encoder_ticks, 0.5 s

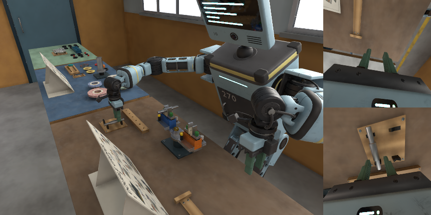R joints 109 49 -90 67 -92 86 18, 595 -418 57, -1 -1 -100, 0 -100 1, 37. L joints 123 67 -80 107 98 -106 -49, 453 377 228, 1 0 -100, -100 0 -1, 35. Torso joints 429. Base. Camera 931 677 701, -44 -77 -47, -86 51 -3
3287,2607,1026,2813,1002,3023,2258,37,3451,2810,1141,3260,3168,836,1492,35,429,0,0,2048

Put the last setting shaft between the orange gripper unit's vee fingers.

3272,2603,1024,2807,998,3006,2256,37,3451,2810,1141,3260,3168,836,1492,35,429,0,0,2048
